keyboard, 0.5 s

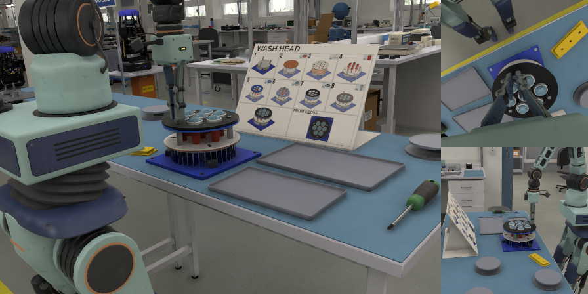R -119 224 1031, 0 100 0, -60 0 80, 9. Base. Camera 371, -2 30 95, 100 6 0

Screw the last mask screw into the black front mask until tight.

> f12 x9
